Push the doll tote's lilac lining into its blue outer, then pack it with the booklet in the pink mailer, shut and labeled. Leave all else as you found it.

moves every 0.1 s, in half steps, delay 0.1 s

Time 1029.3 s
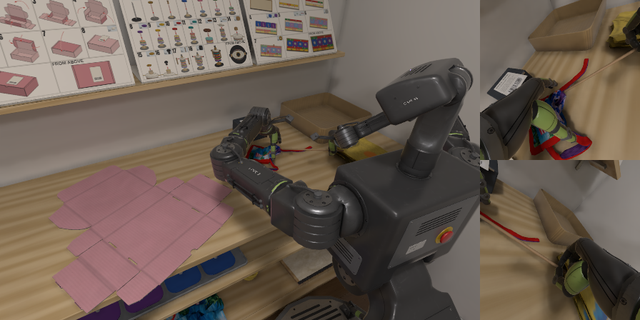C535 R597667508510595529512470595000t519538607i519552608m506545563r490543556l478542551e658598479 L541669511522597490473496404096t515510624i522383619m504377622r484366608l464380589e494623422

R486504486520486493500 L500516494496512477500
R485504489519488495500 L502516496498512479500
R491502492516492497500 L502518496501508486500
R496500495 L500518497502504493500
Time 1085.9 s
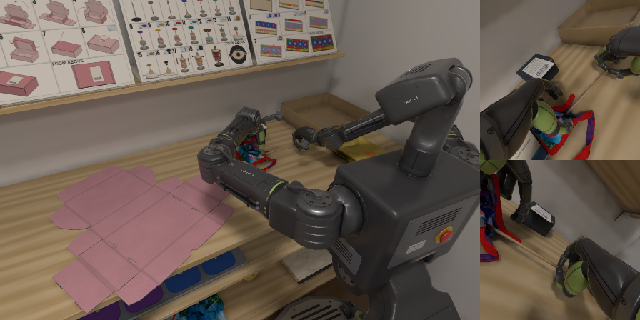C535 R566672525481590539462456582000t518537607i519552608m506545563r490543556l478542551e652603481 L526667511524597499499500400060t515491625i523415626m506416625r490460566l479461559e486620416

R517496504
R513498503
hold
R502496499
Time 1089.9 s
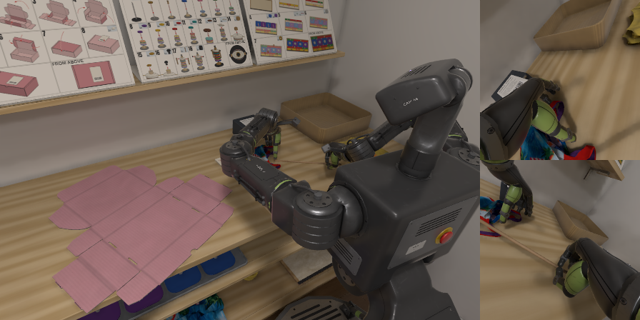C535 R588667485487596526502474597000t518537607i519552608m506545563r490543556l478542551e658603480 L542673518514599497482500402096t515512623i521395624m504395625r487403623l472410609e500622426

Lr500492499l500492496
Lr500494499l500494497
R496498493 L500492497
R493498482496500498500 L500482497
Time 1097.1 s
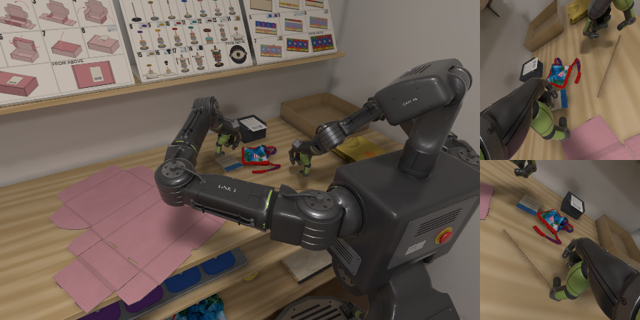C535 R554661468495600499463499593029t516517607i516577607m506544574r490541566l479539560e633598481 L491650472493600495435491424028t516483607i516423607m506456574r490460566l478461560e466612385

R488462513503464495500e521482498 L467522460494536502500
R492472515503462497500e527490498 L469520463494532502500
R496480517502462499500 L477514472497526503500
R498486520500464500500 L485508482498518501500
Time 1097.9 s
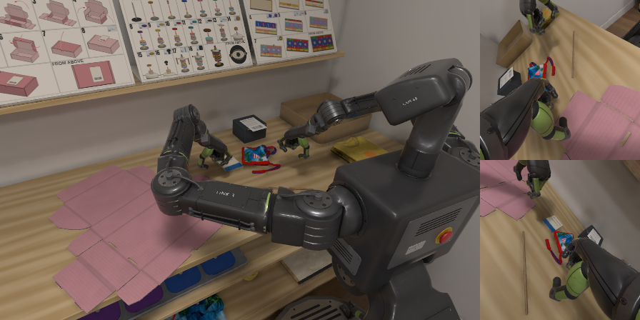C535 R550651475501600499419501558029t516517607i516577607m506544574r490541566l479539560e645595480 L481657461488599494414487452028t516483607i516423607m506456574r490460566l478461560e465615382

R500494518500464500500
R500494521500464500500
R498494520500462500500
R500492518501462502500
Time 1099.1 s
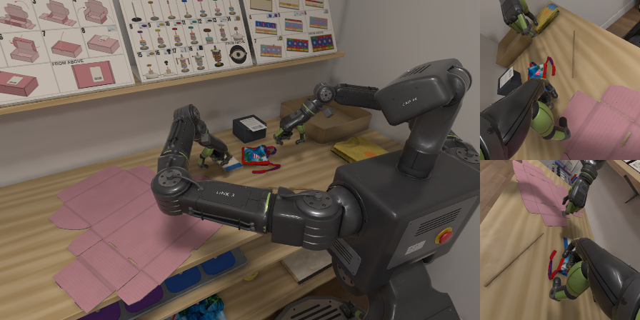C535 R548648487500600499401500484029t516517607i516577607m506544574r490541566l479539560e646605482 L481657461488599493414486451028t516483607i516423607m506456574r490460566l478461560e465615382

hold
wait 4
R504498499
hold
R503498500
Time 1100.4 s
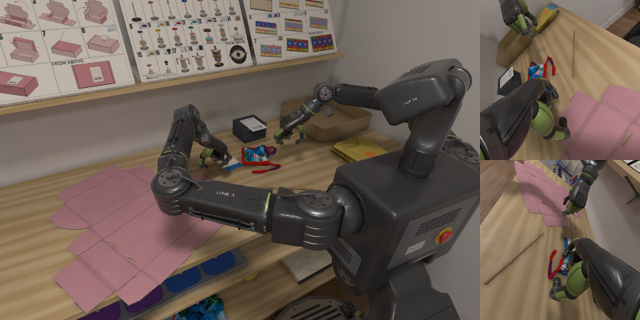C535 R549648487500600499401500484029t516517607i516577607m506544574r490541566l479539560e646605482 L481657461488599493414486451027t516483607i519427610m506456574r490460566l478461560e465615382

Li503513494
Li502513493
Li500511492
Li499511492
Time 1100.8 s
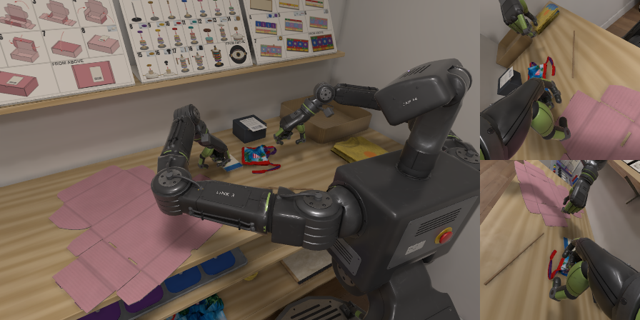C535 R549648487500600499401500484029t516517607i516577607m506544574r490541566l479539560e646605482 L481657461488599493414486451017t516483607i522445602m506456574r490460566l478461560e465615382

Li499510491
Li499508490
Li499508490
Li499506490
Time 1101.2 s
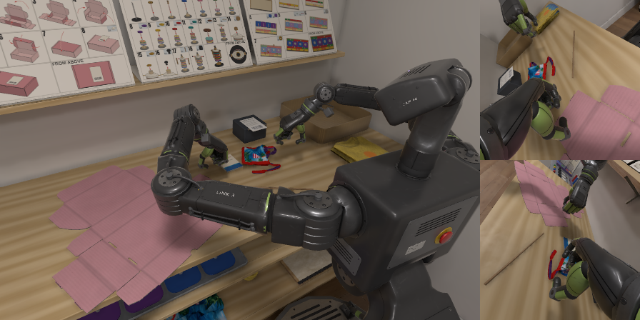C535 R549648487500600499401500484029t516517607i516577607m506544574r490541566l479539560e646605482 L481657461488599493414486451012t516483607i521455590m506456574r490460566l478461560e465615382

Li499505490
Ri504494504 Li499504489
Ri505493504 Li500504489
Ri505487495 Li500502491
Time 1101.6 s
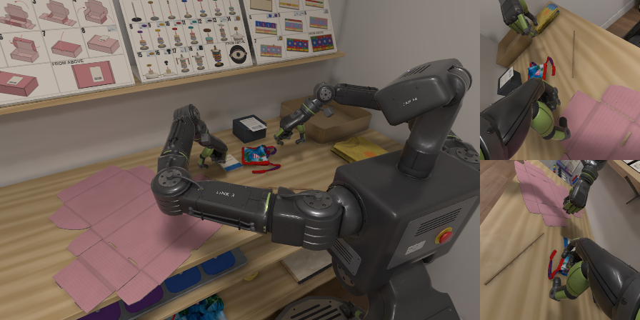C535 R549648487500600499401500484026t516517607i520573611m506544574r490541566l479539560e646605482 L481657461488599493414486451008t516483607i520463575m506456574r490460566l478461560e465615382

Ri503486494 Li500500493
Ri501487494
Ri500489492
Ri499489492
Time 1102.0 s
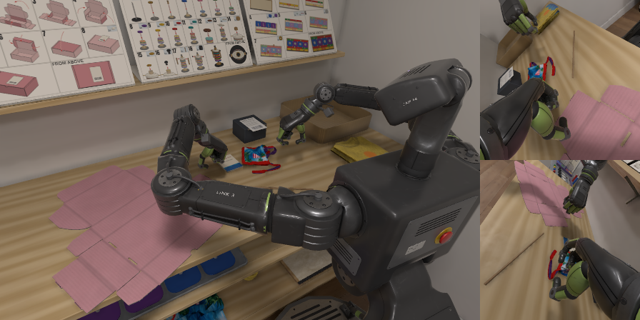C535 R549648487500600499401500484018t516517607i522556602m506544574r490541566l479539560e646605482 L481657461488599493414486451008t516483607i520463568m506456574r490460566l478461560e465615382

Ri499490491
Ri499492491
Ri499492490
Ri499493490
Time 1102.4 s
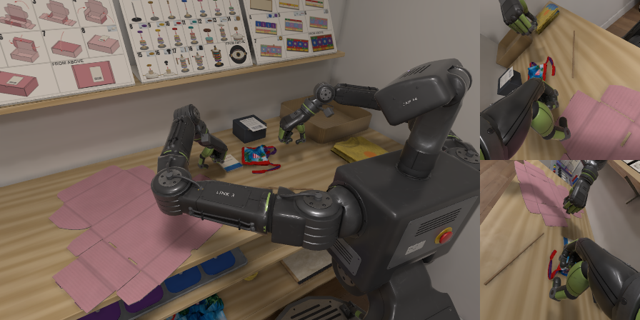C535 R549648487500600499401500484013t516517607i521545591m506544574r490541566l479539560e646605482 L481657461488599493414486451008t516483607i520463568m506456574r490460566l478461560e465615382

Ri499494490
Ri499495489
Ri500496489 B500501501
Ri500498491 B499508510
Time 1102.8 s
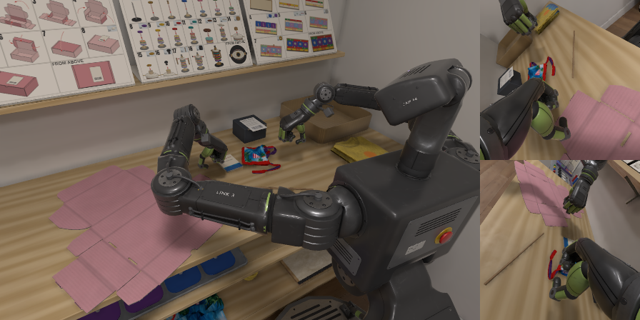C535 R549648487500600499401500484009t516517607i520537577m506544574r490541566l479539560e646605482 L481657461488599493414486451008t516483607i520463568m506456574r490460566l478461560e465615382

Ri500501493 B498521525
B496536542
B495546553
B494549557
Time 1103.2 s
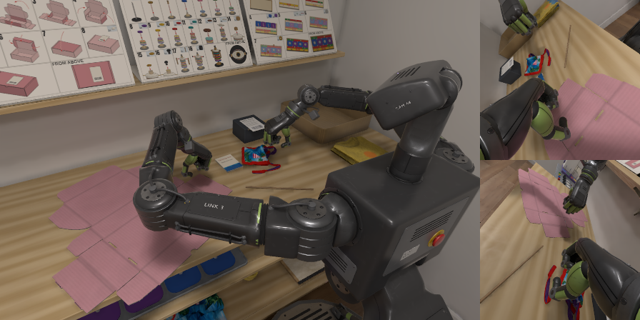C535 R524649474500600499404500473009t516517607i520537569m506544574r490541566l479539560e621605480 L459657440489599492420486442008t516483607i520463568m506456574r490460566l478461560e453615359

B494546554
B495538545
B497525531
B499511514
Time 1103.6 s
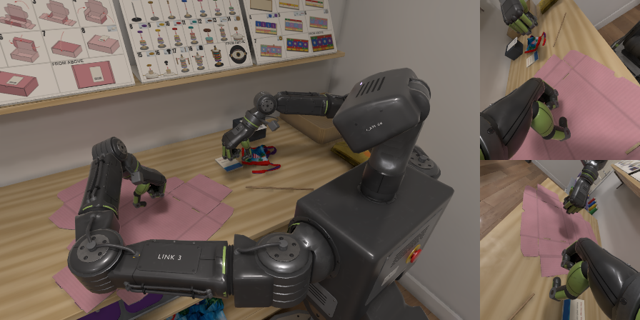C535 R496648453501600500408501460009t516517607i520537569m506544574r490541566l479539560e592605473 L436657411491599491429487431008t516483607i520463568m506456574r490460566l478461560e441615331

B502509511
B506520524
B510535541
L483506486502500499500 B512545553
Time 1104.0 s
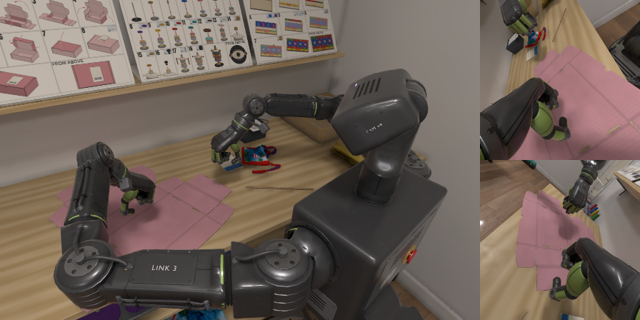C535 R483648446500600499411499454009t516517607i520537569m506544574r490541566l479539560e575605471 L427656400490599489434485427008t516483607i520463568m506456574r490460566l478461560e435615318

L487504488 B512549557
B511546554
B509537543
B506523528
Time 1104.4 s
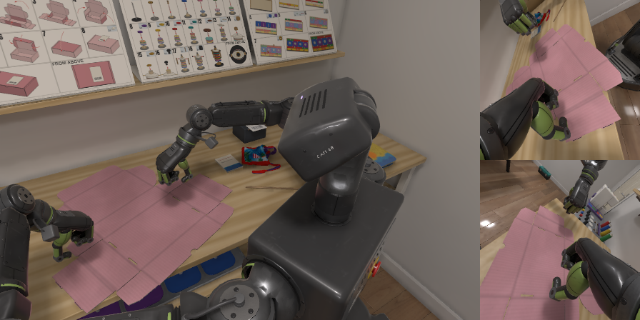C535 R451649422501600500419501441009t516517607i520537569m506544574r490541566l479539560e545605464 L402658368493599489445487418008t516483607i520463568m506456574r490460566l478461560e426615294

hold
hold
L507496505
hold
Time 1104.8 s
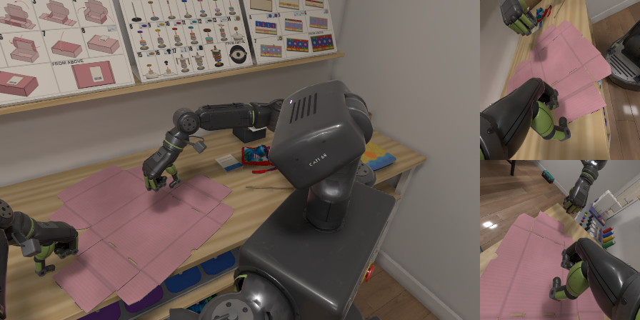C535 R447648418500600500421500439009t516517607i520537569m506544574r490541566l479539560e535605460 L400657362492599488447486416008t516483607i520463568m506456574r490460566l478461560e423615285

hold
hold
hold
hold
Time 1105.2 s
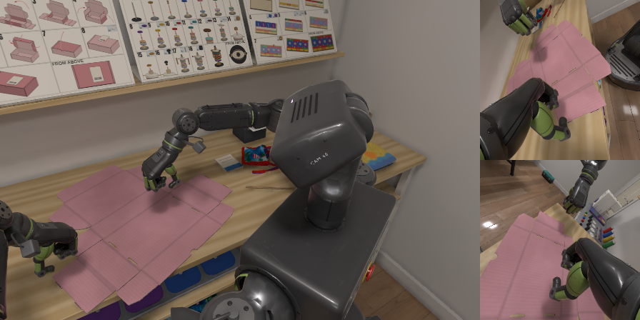C535 R446648417501600500421501438009t516517607i520537569m506544574r490541566l479539560e534605460 L399657362492599489448486416008t516483607i520463568m506456574r490460566l478461560e424615285

hold
hold
R500512497 L502512499
R498528494 L500528497498500501500
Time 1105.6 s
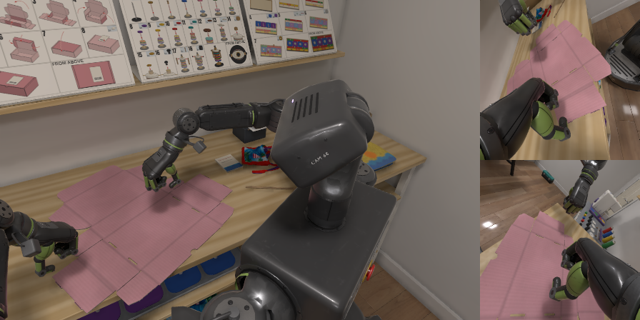C535 R446649418501600500421500439009t516517607i520537569m506544574r490541566l479539560e534605460 L399658362492599489448486416008t516483607i520463568m506456574r490460566l478461560e424615285

R495550491 L500550494497500503500
R493568488 L501568492494498502500
R493576485 L501576492494498502500
R493576485501498502500e486532493 L500574494495500504500
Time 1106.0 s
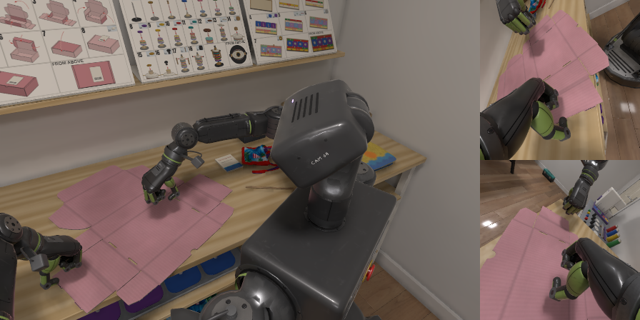C535 R445661415501600500421501438009t516517607i520537569m506544574r490541566l479539560e532610459 L399670360491599485448483416008t516483607i520463568m506456574r490460566l478461560e424619284

R497564490 L502558499e501518504
R499550493 L503542500e500508506
R500536497 L503524500e501508502
R503528500 L503512500
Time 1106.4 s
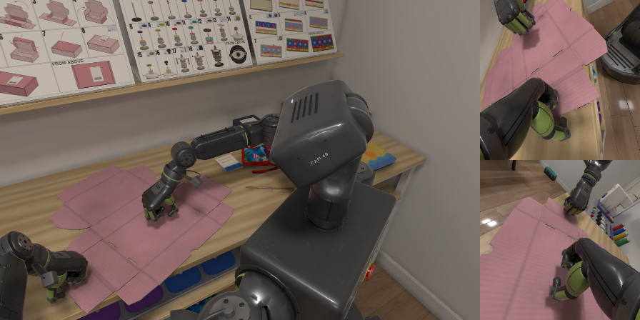C535 R443676413501600500422501438009t516517607i520537569m506544574r490541566l479539560e530617458 L399683360490598484448481416008t516483607i520463568m506456574r490460566l478461560e424624284

R501518502 L503502500
R501510502
hold
R503500500
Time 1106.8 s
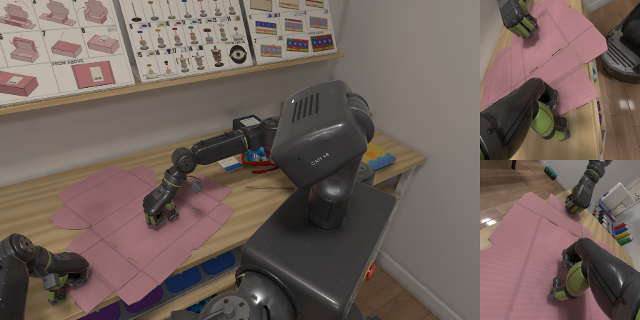C535 R443679413500600500422500438009t516517607i520537569m506544574r490541566l479539560e530619458 L399683360490598484449481416008t516483607i520463568m506456574r490460566l478461560e425624284

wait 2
R503500500
R501502502
R501506502
R502510499
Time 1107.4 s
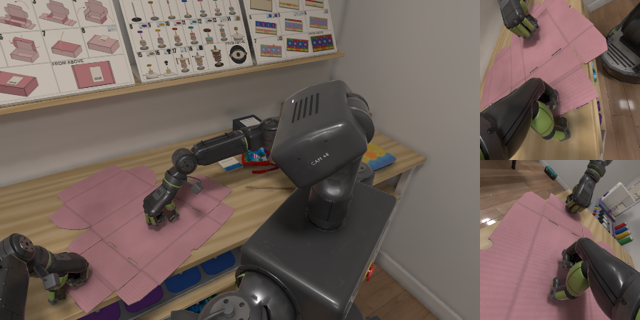C535 R443679413500600500422500438009t516517607i520537569m506544574r490541566l479539560e530619458 L399683360490598484449481416008t516483607i520463568m506456574r490460566l478461560e425624284

R502512499
R503510500
R503506500
R503506500
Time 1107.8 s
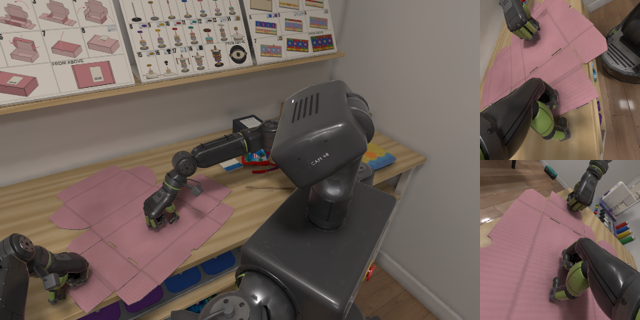C535 R443682413500600500422500438009t516517607i520537569m506544574r490541566l479539560e530621457 L399683360490598484449481416008t516483607i520463568m506456574r490460566l478461560e425624284

hold
hold
R503508500502500496500
R503510500505500493500
R502514499510500487500
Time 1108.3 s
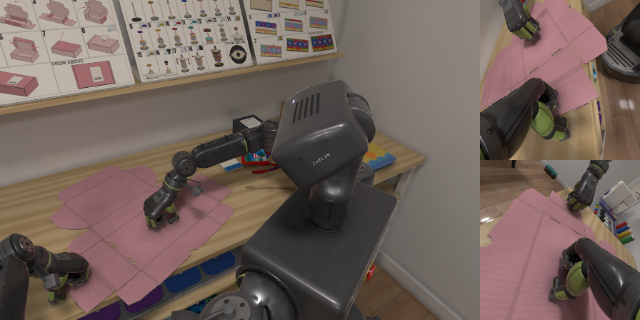C535 R443682413501600501422502438008t516517606i520537569m506544574r490541566l479539560e529620457 L399683360490598484449481416008t516483607i520463568m506456574r490460566l478461560e425624285

R500518500513500484500
R502518499511500485500 L505500503
R503518500507500489500 L506500508
L512500514
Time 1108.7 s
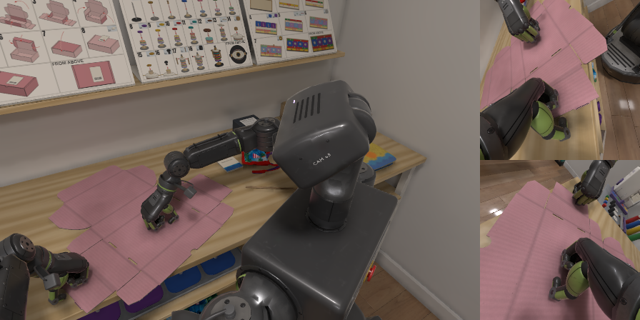C535 R443683413511599510422515439009t516517607i520537569m506544574r490541566l479539560e523618454 L399683360490598484449481416008t516483607i520463568m506456574r490460566l478461560e425625285

L514498517
L513492515
L513486515
L512476514
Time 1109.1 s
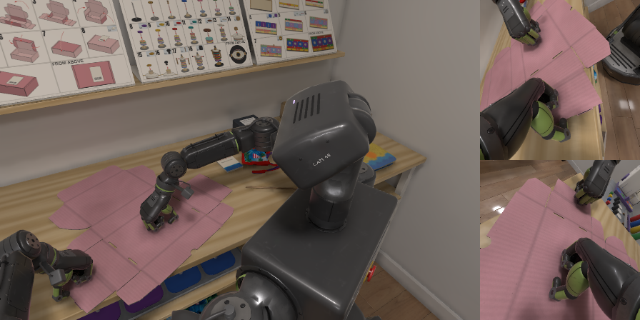C535 R443683413514598511423518439009t516516607i520537569m506544574r490541566l479539560e522617453 L401683362490598484449481416010t515485607i520463568m506456574r490460566l478461560e424625286

L509472511503500497500
L501476502509500495500
L496484493512500493500
L491492486512500493500
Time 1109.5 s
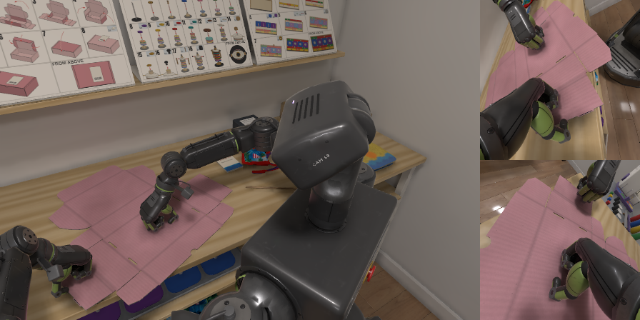C535 R443683413514598511423518439009t516517607i520537569m506544574r490541566l479539560e522617453 L401679363492599487448484416011t515486608i520463568m506456574r490460566l478461560e424624285

L488498486510498494500
L492500491
L497498497502500499500
hold
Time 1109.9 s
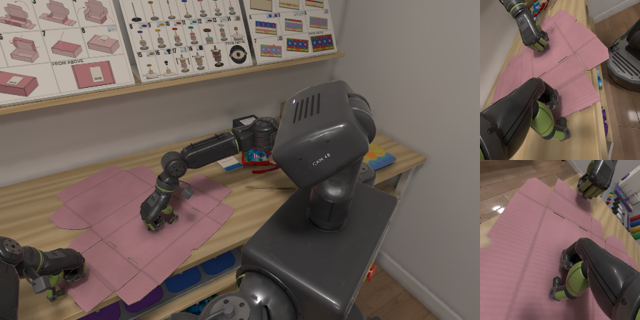C535 R443683413514598511423518439009t516517606i520537569m506544574r490541566l479539560e522617453 L399679360496600494448493415008t516483607i520463568m506456574r490460566l478461560e425625282

hold
L501504502504500499500
L503510503509500495500
L504514505510500494500
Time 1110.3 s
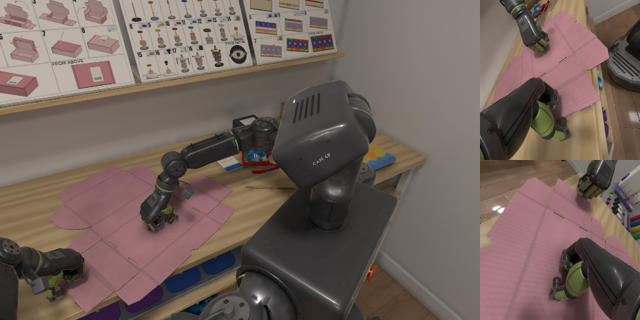C535 R443683413514598511423518439009t516517606i520537569m506544574r490541566l479539560e522617453 L399679360497600495448494415008t516483607i520463568m506456574r490460566l478461560e425625282

L505514509510500494500
L509510514506500495500
L513500515503500497500
L512492514
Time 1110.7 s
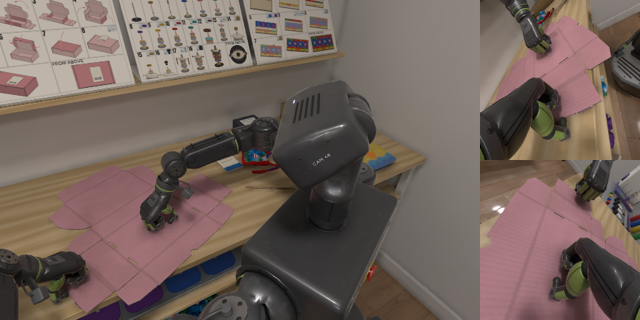C535 R443683413514598511423518439009t516517607i520537569m506544574r490541566l479539560e522617453 L400682362501600502448502415009t516484607i520463568m506456574r490460566l478461560e426628282

L510484512
L513470515
L516460516e496478501
L518454521e495476504
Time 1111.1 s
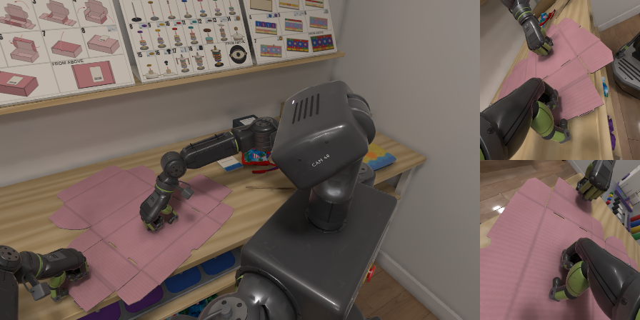C535 R443683413514598511423518439009t516516607i520537569m506544574r490541566l479539560e522617453 L401679363502600503448503415012t516486608i520463568m506456574r490460566l478461560e426627282

L517456520500500500500
L519462523
L522468529
L528474536
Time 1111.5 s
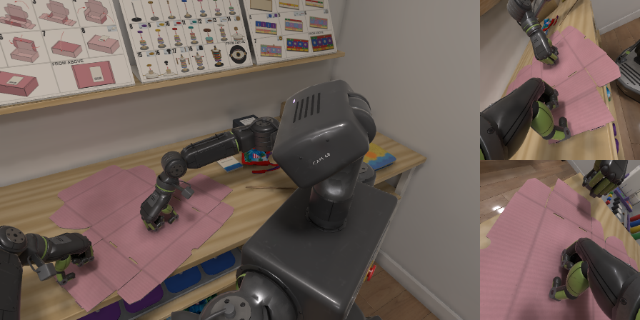C535 R443683414514598511423518439009t516517606i520537569m506544574r490541566l479539560e522617453 L406669369502600503448503415008t516483607i520463568m506456574r490460566l478461560e424623284

L530482542502500499500
L530494542507500496500
L527500535510500494500
L519502523510500494500
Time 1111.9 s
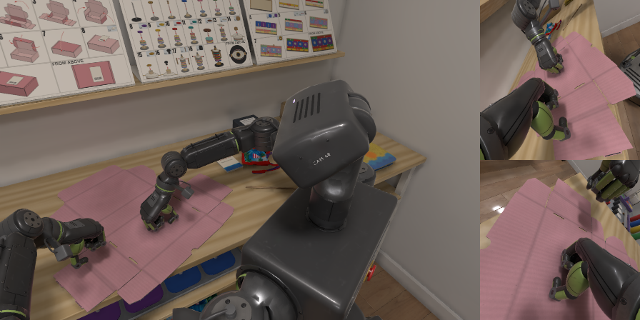C535 R443683414514598511423518439009t516517607i520537569m506544574r490541566l479539560e522617453 L412667378504600506448507415008t516483607i520463568m506456574r490460566l478461560e424624288

L512502514510500494500
hold
hold
hold
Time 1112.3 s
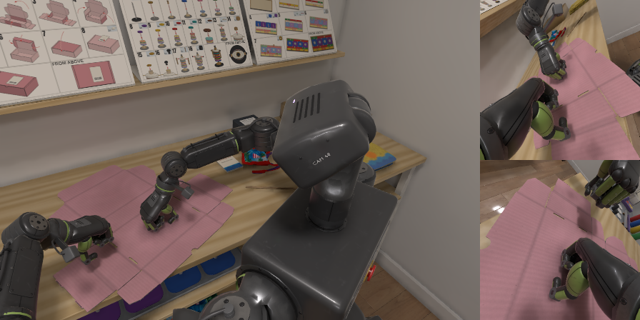C535 R443683414514598511423518439009t516517607i520537569m506544574r490541566l479539560e522617453 L414667381507599512448514416008t516483607i520463568m506456574r490460566l478461560e424626288

hold
hold
hold
L500500500
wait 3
L493504488498500501500
L482508473497500503500
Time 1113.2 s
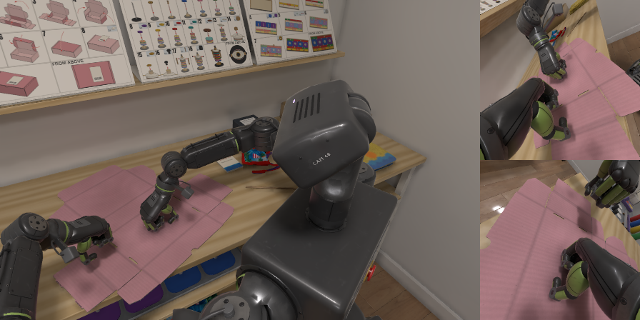C535 R443683414514598511423518439009t516517607i520537569m506544574r490541566l479539560e522617453 L414667380507599512448514416008t516483607i520463568m506456574r490460566l478461560e424626288

L467514455493500504500
L454522439491500505500e505492472
L453528435491500505500
L457532442491500505500
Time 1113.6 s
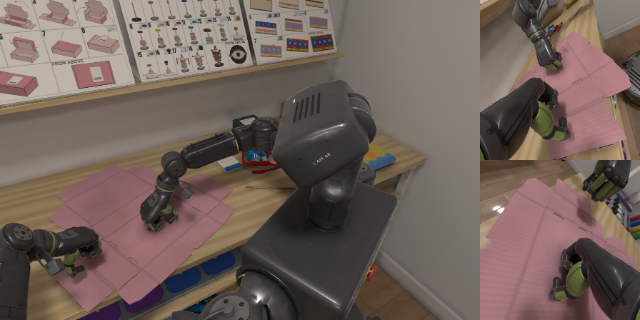C535 R443683414514598511423518439009t516517607i520537569m506544574r490541566l479539560e522617453 L407671371505600507448509415008t516483607i520463568m506456574r490460566l478461560e425625284

L470538458
L484538477497500503500
L495532494
L504524505
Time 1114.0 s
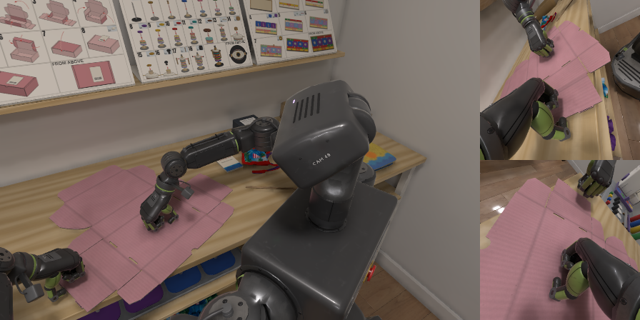C535 R443683414514598511423518439009t516517607i520537569m506544574r490541566l479539560e522617453 L399680361502600503448504415008t516483607i520463568m506456574r490460566l478461560e426628281

L509512511
L512504514
L510504512
L509504511
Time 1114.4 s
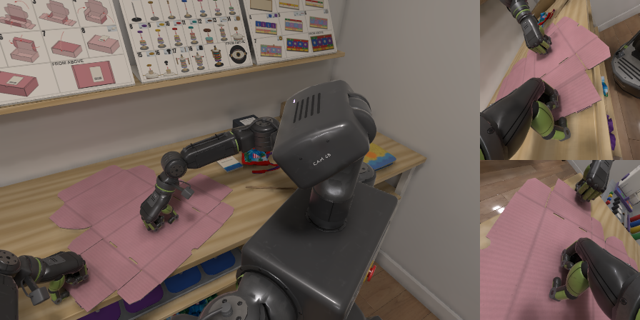C535 R443683414514598511423518439009t516517607i520537569m506544574r490541566l479539560e522617453 L400682362502600503448503415008t516483607i520463568m506456574r490460566l478461560e426628282

hold
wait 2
L508504506
L508500506
L506496508
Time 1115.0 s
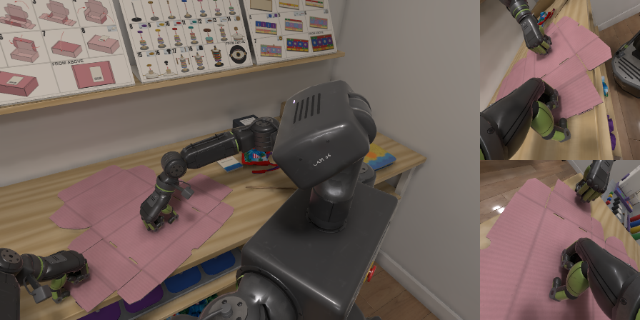C535 R443683413514598511423518439009t516516607i520537569m506544574r490541566l479539560e522617453 L401682363501600503448503415010t515485607i520463568m506456574r490460566l478461560e426628282

L508492509
L508488509
L508482509
L509480508
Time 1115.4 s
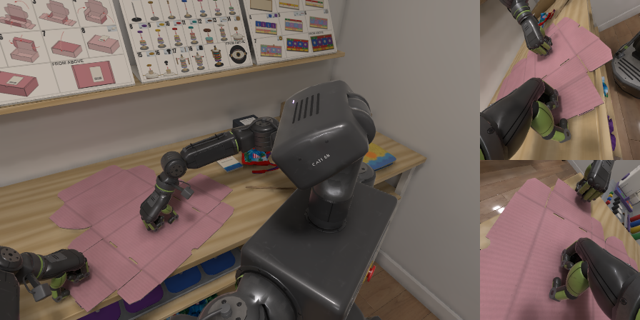C535 R443683413514598511423518439009t516516607i520537569m506544574r490541566l479539560e522617453 L401681363502600503448503415011t516486608i520463568m506456574r490460566l478461560e426628282

L511482509
L509486511
L508490509t501497499
L508492509
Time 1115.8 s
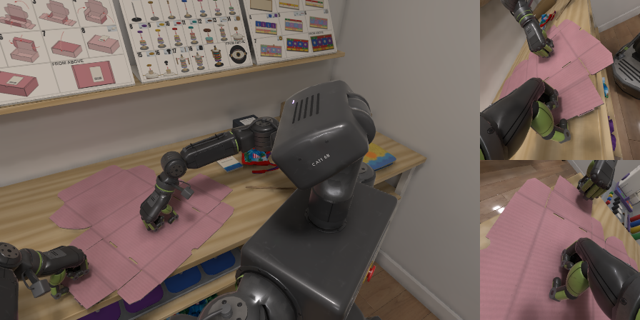C535 R443683414514598511423518439009t516516607i520537569m506544574r490541566l479539560e522617453 L401678363502600503448503415012t515486608i520463568m506456574r490460566l478461560e426627282

hold
hold
hold
L508496509497500503500
L509494511492500506500
